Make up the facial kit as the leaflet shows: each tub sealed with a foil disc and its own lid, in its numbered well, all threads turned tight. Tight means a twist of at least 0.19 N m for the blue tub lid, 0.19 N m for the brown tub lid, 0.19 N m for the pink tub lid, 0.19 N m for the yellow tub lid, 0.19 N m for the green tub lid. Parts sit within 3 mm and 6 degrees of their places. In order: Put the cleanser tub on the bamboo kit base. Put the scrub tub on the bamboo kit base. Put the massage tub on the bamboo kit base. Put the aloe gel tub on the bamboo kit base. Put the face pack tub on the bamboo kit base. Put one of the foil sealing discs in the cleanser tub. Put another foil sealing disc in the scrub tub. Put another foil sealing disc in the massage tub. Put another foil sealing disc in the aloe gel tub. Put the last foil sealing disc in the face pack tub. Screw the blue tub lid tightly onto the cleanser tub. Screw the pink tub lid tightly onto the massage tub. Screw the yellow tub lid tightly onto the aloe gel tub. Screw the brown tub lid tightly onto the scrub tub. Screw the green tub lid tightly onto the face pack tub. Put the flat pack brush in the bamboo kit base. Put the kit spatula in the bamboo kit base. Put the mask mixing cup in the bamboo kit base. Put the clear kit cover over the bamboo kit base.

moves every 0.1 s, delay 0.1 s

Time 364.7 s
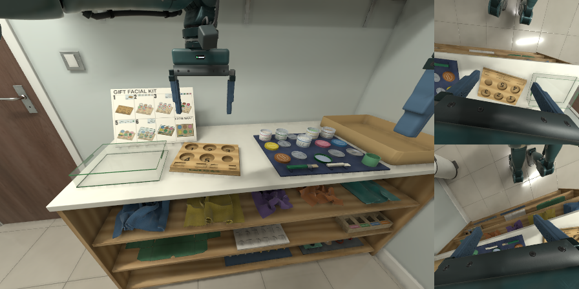C529 R572521295500600499400500501110e607486231 L490527341501600501400501500110e440487286

hold
R501500500
R506500501501502500500
R514499501502504501500
R523498502504507502500e509509490
R532499502505510502500e512513486
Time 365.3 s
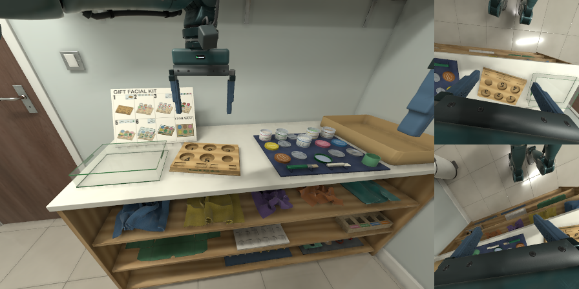C529 R575521295500600501400500504110e609487230 L490527341501600501400501500110e440487286

R541501501506513502500e515518483
R549504500506515503500e518523483
R554509499506516504500e520527483
R557515498505517505500e521532485
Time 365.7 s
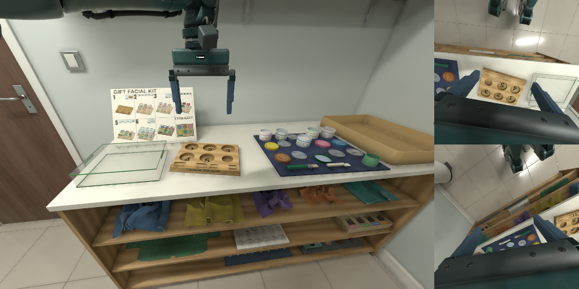C529 R591521296497600509402495521110e615494224 L490527341501600501400501500110e440487286

R558522497504517505500e521536488
R557530498502516505500e520539491
R554537500500515505500e520542497
R548543503499514505500e518543503
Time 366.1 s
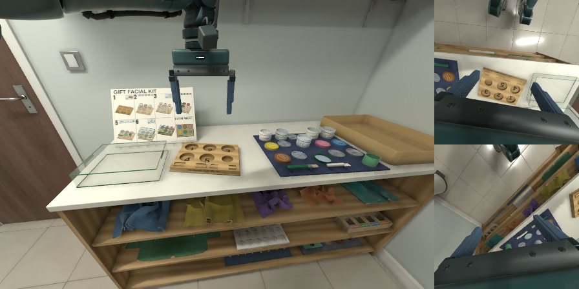C529 R615530295492598517411485543110e624510218 L490528341501600501400501500110e440487287

R540547507497512504500e516543509
R532549511496510502500e514541515
R525548515495508501500e511537519
R517546518494506500500e508532522
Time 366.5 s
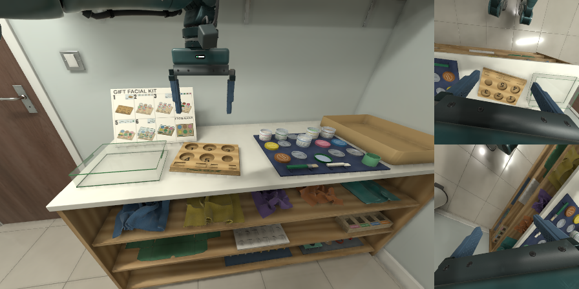C529 R632548297488598515421481559110e631527222 L490527341501600501400501500110e440487286

R511541520494504498500e506527525
R506535522494502496500e505523528
R503529522494501495500e502519528
R500523521495500495500e500514526
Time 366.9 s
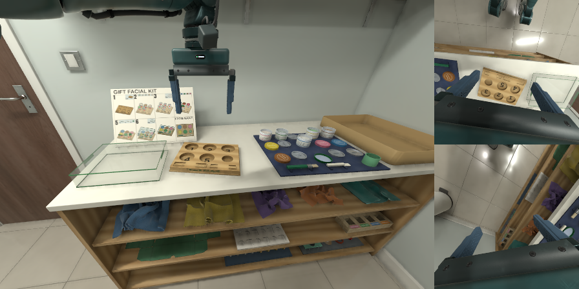C529 R638566305490599508425488565110e633539232 L490527341501600501400501500110e440487286

R499518518496500495500e499511522
R499512515497499495500e499506518 Le500500500
R499508512498499496500e499503514
R499504509499500497500e499502509
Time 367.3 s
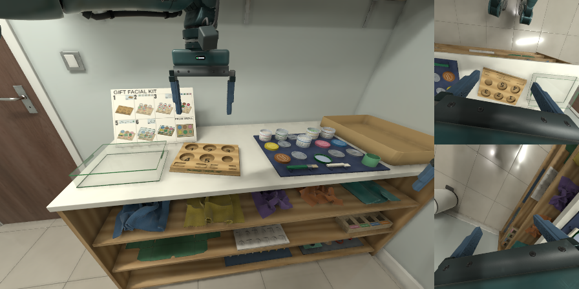C529 R638574312497600501424497565110e633544242 L490528341501600501400501500110e440487286

R499503504e500501504
hold
hold
hold
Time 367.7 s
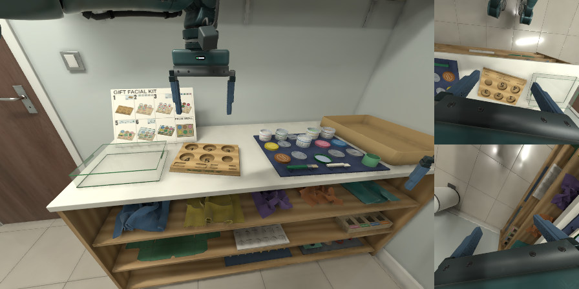C529 R637576315500600500424500565110e633545244 L490528341501600501400501500110e440487286

B501499501
B505496507
B511490515
B518484525
B524478534
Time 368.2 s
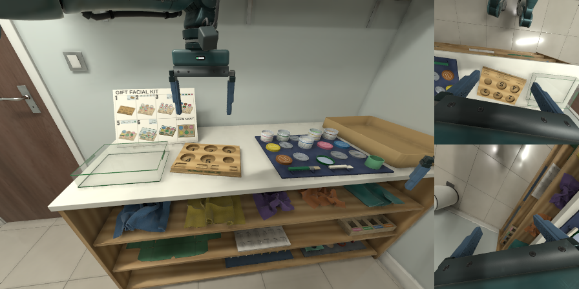C529 R638575315500600500424500565110e633545244 L490528341501600501400501500110e440487287

B530474541
B534471547
B538468552
B540466555
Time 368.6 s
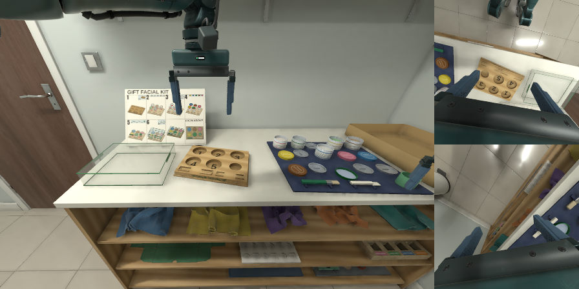C529 R637575315500600500424500565110e633545244 L490528341501600501400501500110e440487287

B541465557
B541465557
B541466556
B538468551
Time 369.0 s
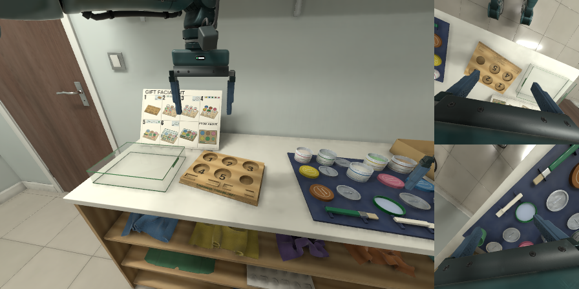C529 R637575315500600500424500565110e633545244 L490528341501600501400501500110e440487287

B534471547
B529475541
B524479534
B518484525
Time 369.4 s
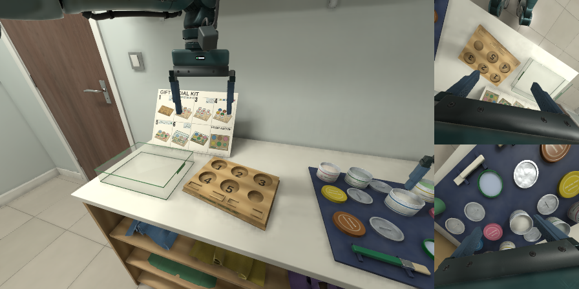C529 R637576315500600500424500565110e632545244 L490528341501600501400501500110e440487286

B511490516
hold
hold
hold
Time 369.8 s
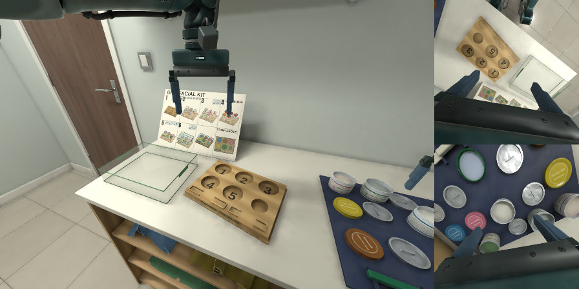C529 R637576315500600500424500565110e632545244 L490528341501600501400501500110e440487286

hold
hold
hold
hold
R500504497500500500470
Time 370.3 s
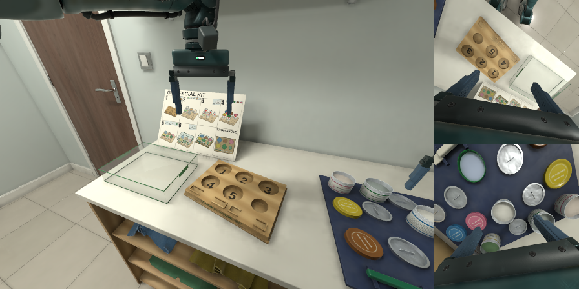C529 R637575315500600500424500565110e633545244 L490528341501600501400501500110e440487286

R499509494
R499514493
R499517494
R500520496
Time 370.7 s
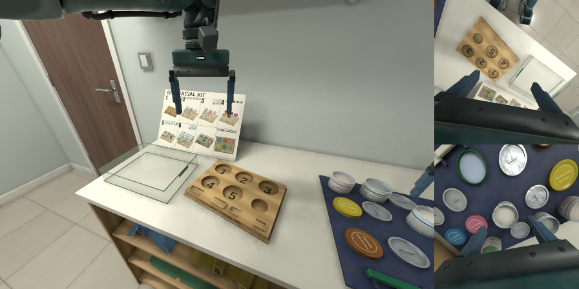C529 R637580313500600500424500565084e633544241 L490528341501600501400501500110e440487286

R500520498
R500518500
R500514501
R500511500
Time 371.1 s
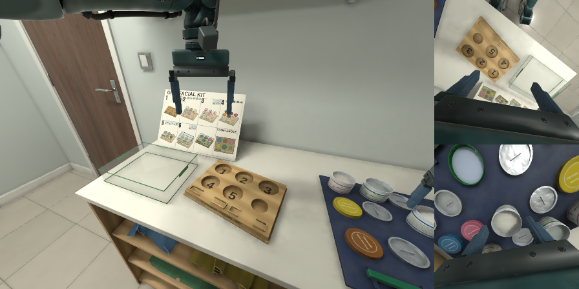C529 R637587312500600500424500565080e633543238 L490528341501600501400501500110e440487286

R500510500
R500509500
R500507501
hold
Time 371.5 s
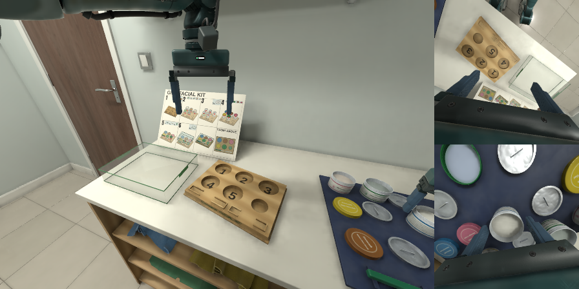C529 R637591312500600500424500565080e633543237 L490528341501600501400501500110e440487286

R500501500
R500500499500500500477
hold
R500500500
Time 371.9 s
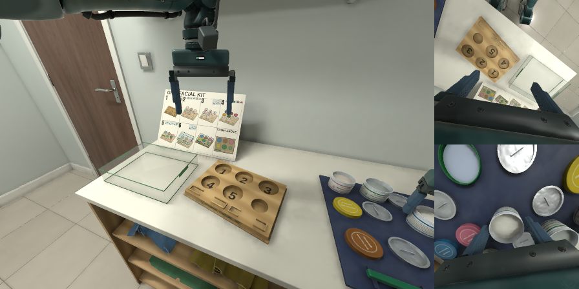C529 R637592312500600500424500565072e633543237 L490528341501600501400501500110e440487286

hold
hold
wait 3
R499487500 L489505497500499500500
R497473501 L475510494500498500500
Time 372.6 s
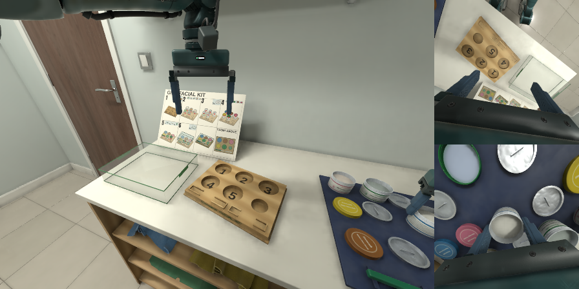C529 R637592312500600500424500565064e633543237 L490528341501600501400501500110e440487286

R487461505500499500500 L458515490500494500500
R475460510500497500500 L449519488500491500500e452496483
R459470517500495499500 L443522486500488500500e445504483
R446484523500493499500 L440523485499487500500e441512484
